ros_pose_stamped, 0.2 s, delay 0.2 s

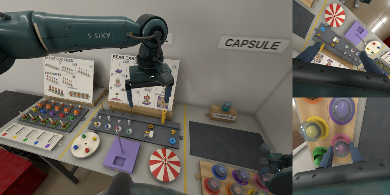R 188 -531 51, 0 0 -100, 99 -16 0, 43. L 409 -75 361, 0 0 -100, 0 100 0, 110. Base. Head -10 40. Camera 112 -12 629, 76 -13 -64, -17 -98 0
right_pose: {position: {x: 0.1877, y: -0.5308, z: 0.0509}, orientation: {x: 0.761, y: 0.649, z: -0.001, w: 0.001}}
right_gripper: {position: 0.0426}
left_pose: {position: {x: 0.4085, y: -0.0746, z: 0.3607}, orientation: {x: 0.000, y: 1.000, z: -0.001, w: 0.000}}
left_gripper: {position: 0.1100}
base: {forward: 0.0000, left: 0.0000, turn_left: 0.000}
head: {pan: -0.174, tilt: 0.698}

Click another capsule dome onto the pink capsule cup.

right_pose: {position: {x: 0.1873, y: -0.5308, z: 0.0520}, orientation: {x: 0.759, y: 0.651, z: -0.003, w: -0.002}}
right_gripper: {position: 0.0566}
left_pose: {position: {x: 0.4094, y: -0.0765, z: 0.3608}, orientation: {x: 0.000, y: 1.000, z: 0.000, w: 0.000}}
head: {pan: -0.176, tilt: 0.698}
